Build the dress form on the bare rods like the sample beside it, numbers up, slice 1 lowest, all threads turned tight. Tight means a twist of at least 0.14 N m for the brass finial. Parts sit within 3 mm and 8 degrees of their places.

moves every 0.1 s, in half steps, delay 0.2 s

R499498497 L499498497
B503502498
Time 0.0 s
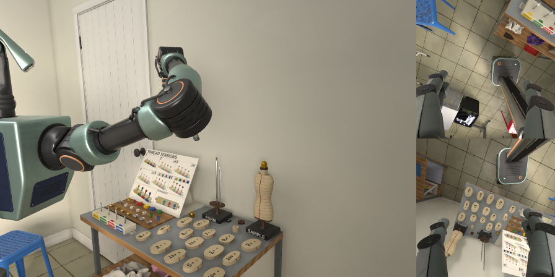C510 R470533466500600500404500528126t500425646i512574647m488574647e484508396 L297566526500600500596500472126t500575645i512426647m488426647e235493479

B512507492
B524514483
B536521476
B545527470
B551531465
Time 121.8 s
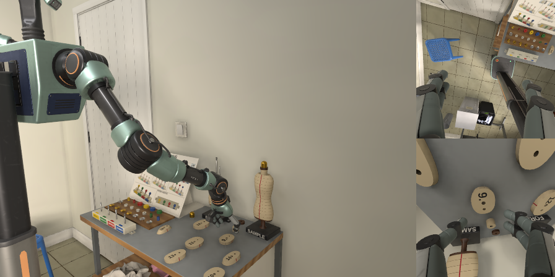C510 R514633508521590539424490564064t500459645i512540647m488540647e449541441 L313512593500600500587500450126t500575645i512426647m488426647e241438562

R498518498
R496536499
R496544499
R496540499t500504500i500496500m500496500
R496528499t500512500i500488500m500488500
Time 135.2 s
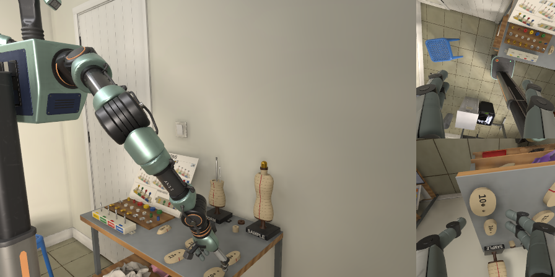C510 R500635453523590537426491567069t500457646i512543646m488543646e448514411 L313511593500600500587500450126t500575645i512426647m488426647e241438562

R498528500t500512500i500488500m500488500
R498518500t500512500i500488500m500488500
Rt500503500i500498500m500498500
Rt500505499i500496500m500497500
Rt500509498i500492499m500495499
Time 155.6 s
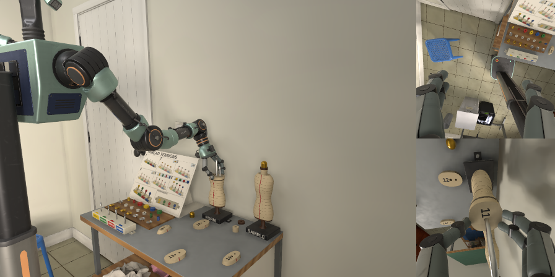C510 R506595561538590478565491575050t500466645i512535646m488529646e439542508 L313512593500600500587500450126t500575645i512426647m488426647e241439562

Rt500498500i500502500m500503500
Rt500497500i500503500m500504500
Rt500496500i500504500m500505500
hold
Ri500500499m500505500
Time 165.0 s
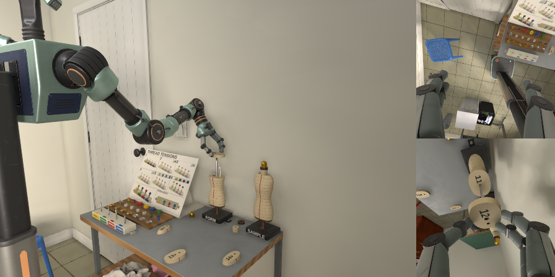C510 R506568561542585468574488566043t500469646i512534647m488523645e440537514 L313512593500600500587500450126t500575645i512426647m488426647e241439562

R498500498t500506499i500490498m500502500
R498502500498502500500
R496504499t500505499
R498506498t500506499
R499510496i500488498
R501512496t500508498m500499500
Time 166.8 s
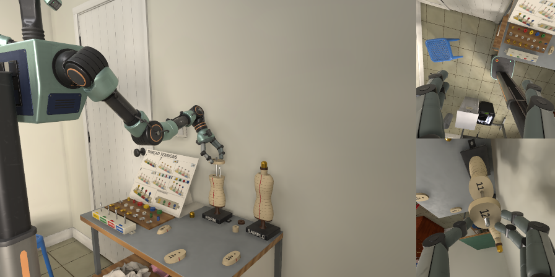C510 R505577561542585467575489566043t500469645i512534647m488523645e438538514 L313512593500600500587500450126t500575645i512426647m488426647e241439562

R500546498
R500546498
R500532498
R498518498t500505499i500492499m500501500
R500506498t500502500i500497500m500501500
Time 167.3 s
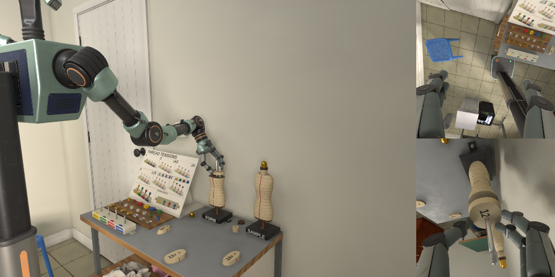C510 R505589561542585467575489566043t500469645i512534647m488523645e438539513 L313512593500600500587500450126t500575645i512426647m488426647e241439562

Rt500499500i500501500
Rt500498500i500502500m500502500
Rt500497500i500503500m500503500
Rt500496500i500504500m500505500
Rt500495500i500504500m500510501
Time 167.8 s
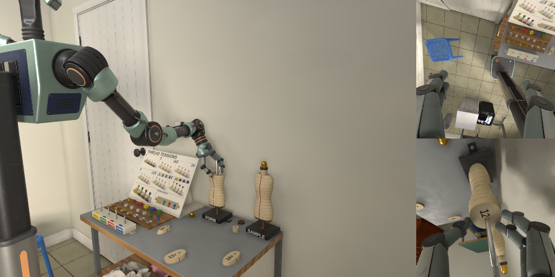C510 R505592561542585467575489566046t500467646i512536647m488525645e438538514 L313512593500600500587500450126t500575645i512426647m488426647e241439562

Ri500501500m500509501
Ri500499500m500507501
R499498496
Ri500498499m500502500
hold
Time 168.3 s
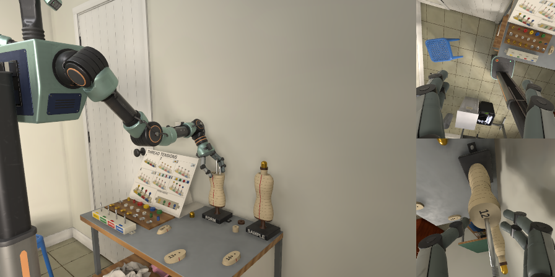C510 R505592561542585467575489566058t500462646i512539647m488535646e438538514 L313512593500600500587500450126t500575645i512426647m488426647e241438562

hold
R500492498t500492500i500508500m500509500
R500484498500498500500t500483500i500517500m500517500
R501468496500484500500t500481500i500519500m500519500
R499454494500470500500
R499436492500462500500
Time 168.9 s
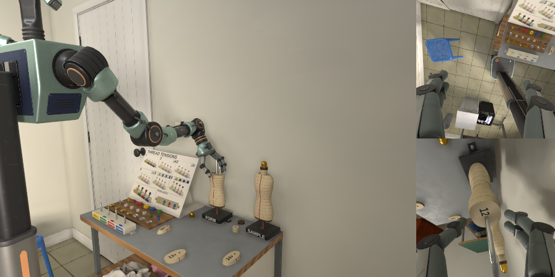C510 R505590561542585467574489566073t500454646i512544647m488544647e437539513 L313512593500600500587500450126t500575645i512426647m488426647e241438562

R499424494500460500500
R501428494500460500500
R499440492500462500500
R492460476500462502500
R482478461501464506500
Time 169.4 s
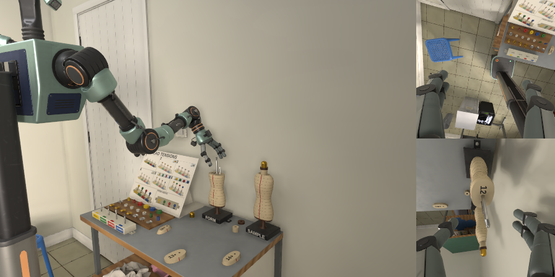C510 R505575561550585483549488586098t500442646i512557647m488557647e436545505 L313512593500600500587500450126t500575645i512426647m488426647e241439562

R478484450501464508500
R476486448501464508500
R476490448501464508500
R478494450501464508500
R479508454499464508500
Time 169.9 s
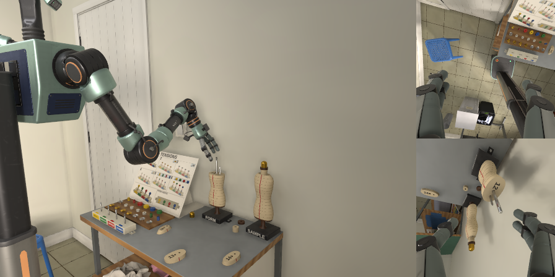C510 R501568552549587501518489598099t500442646i512557646m488557647e438550488 L313512593500600500587500450126t500575645i512426647m488426647e241439562

R480524458499462508500
R484534461499464508500
R484536461499462508500
R482536461497462508500
R482534459497462508500
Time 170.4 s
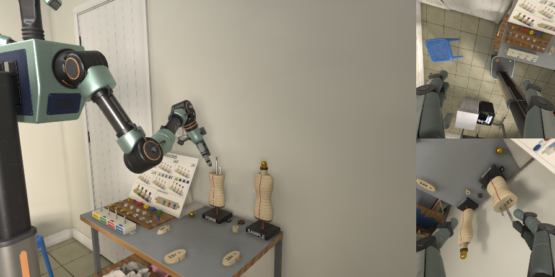C510 R495571541541590515485490598099t500441646i512557646m488557647e446548463 L313512593500600500587500450126t500575645i512426647m488426647e241438562

R484534461497464508500
R484536461497462508500
R484536463495464507500
R484534461495464507500
R484534463495462505500
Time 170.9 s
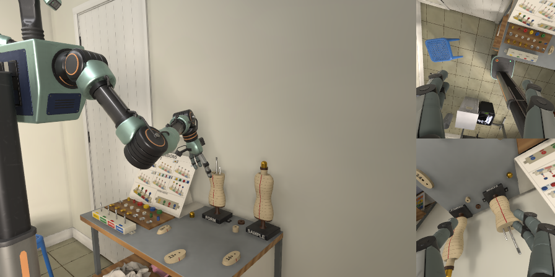C510 R490581531528593524453491588099t500441646i512557646m488557647e454536441 L313512593500600500587500450126t500575645i512426647m488426647e241438562

R484534463495462505500
R482536461493462505500
R482534463493464505500
R482534463493464505500
R484534463493464503500
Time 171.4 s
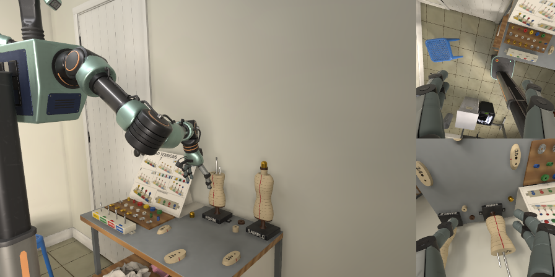C510 R486591522514595526426493567099t500441646i512557646m488557647e459524430 L313512593500600500587500450126t500575645i512426647m488426647e241438562

R482536463493462503500
R484534463493462503500
R482534463492462501500
R482534463492462501500
R482534463494462501500
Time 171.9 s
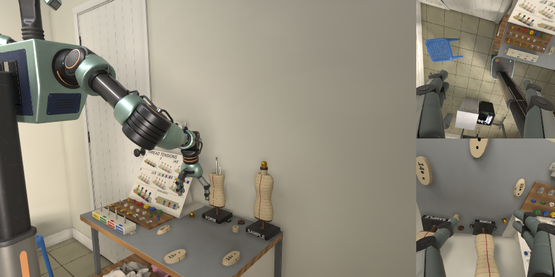C510 R481601512502597523408493539099t500441646i512557646m488557647e458521426 L313512593500600500587500450126t500575645i512426647m488426647e241438562

R482536463492462501500
R481534465492464499500
R481534465492464499500
R482534463492462497500
R480536462492462497500
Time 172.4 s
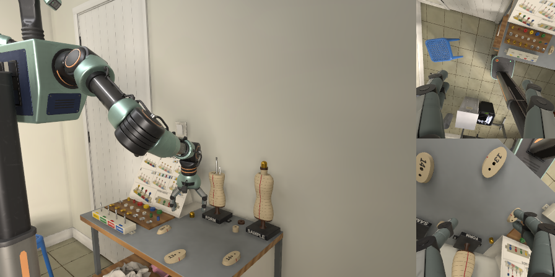C510 R477611503495599516400494506099t500441646i512557646m488557647e454524424 L313512593500600500587500450126t500575645i512426647m488426647e241438562

R482534463492462497500
R481534465494462497500
R481536465494462497500
R482536463493464495500
R480534462493462495500
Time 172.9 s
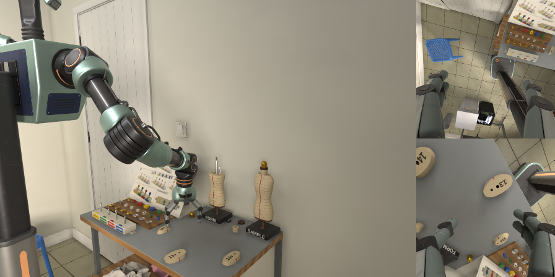C510 R472620493494600507404496471099t500441646i512557646m488557647e447529422 L313512593500600500587500450126t500575645i512426647m488426647e241438562

R480534462495462495500
R482536463495462495500
R483532467495466495500
R487520480497478495500
hold
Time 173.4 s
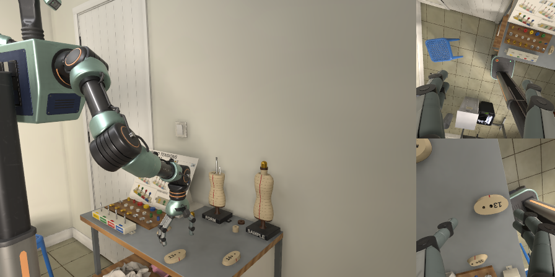C510 R467630484497600500419497441099t500441646i512557646m488557647e439533421 L313512593500600500587500450126t500575645i512426647m488426647e241438562

hold
R500498498
R500500498
R500512498
R498526500
R498534502500502500500
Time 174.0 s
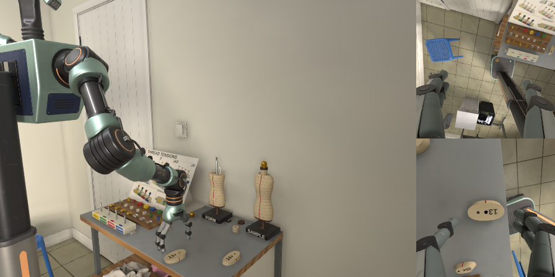C510 R466633481499600498425498433099t500441646i512557646m488557647e436535420 L313512593500600500587500450126t500575645i512426647m488426647e241438562

R498538500
R500536500
R498526498t500506500i500495500m500496500
R498516500t500513500i500488500m500488500
R498510498i500488500m500488500
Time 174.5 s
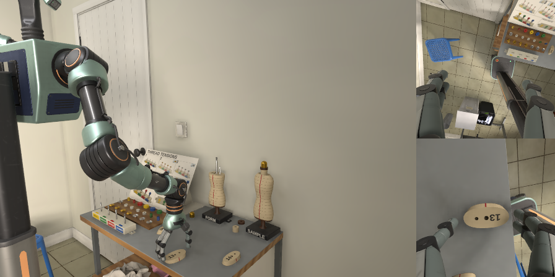C510 R466641481498600498425498434099t500441646i512557646m488557647e431541425 L313512593500600500587500450126t500575645i512426647m488426647e241438562

R500504498t500501500i500499500m500499500
Rt500503500i500498500m500499500
Rt500508500i500495501m500496501
Rt500509500m500494501
Rt500511499i500490500m500490500
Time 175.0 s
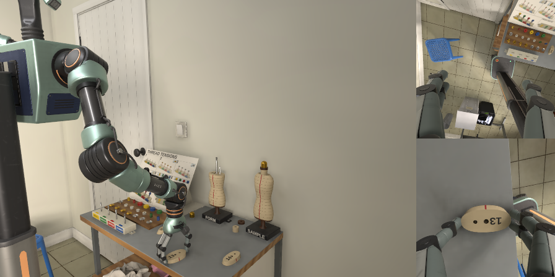C510 R466644481498600498425498434083t500449646i512549646m488550647e430543426 L313512593500600500587500450126t500575645i512426647m488426647e241438562

hold
R500498500
R500482500t500511500
R500464502500502500500
R506450513500508500500m500492500
R514442529500516502500
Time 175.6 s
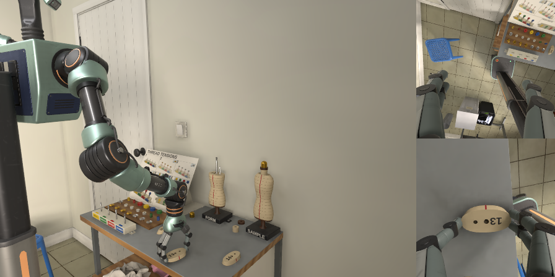C510 R466642481498600498425498434080t500451645i512548647m488548647e430542426 L313512593500600500587500450126t500575645i512426647m488426647e241438562

R523436544500524500500
R528430555500530500500
R531428562500534500500
R532426564500536500500
R532424566500538500500
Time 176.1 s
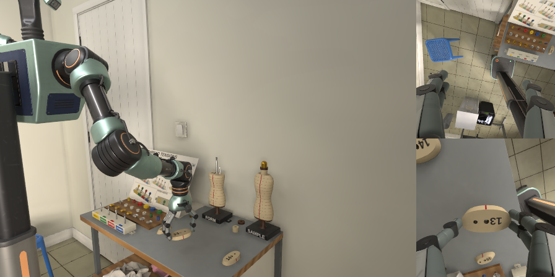C510 R471626492498600499414498450080t500451645i512548647m488548647e439538426 L313512593500600500587500450126t500575645i512426647m488426647e241438562

R530426564500538500500
R530426564500536500500
R529426561500534500500
R529426559500534500500
R531424560500534500500
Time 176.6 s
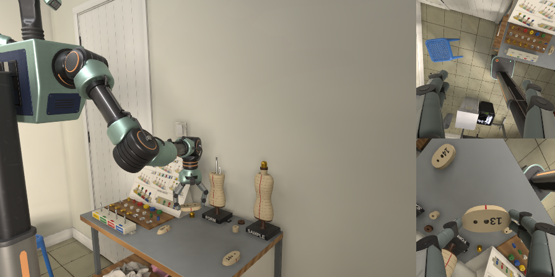C510 R479606509498600499402498481080t500451645i512548647m488548647e448538436 L313512593500600500587500450126t500575645i512426647m488426647e241438562

R531424558502532500500
R533422560504534501500
R535424562506534501500
R536424566506534501500
R542426569508536501500
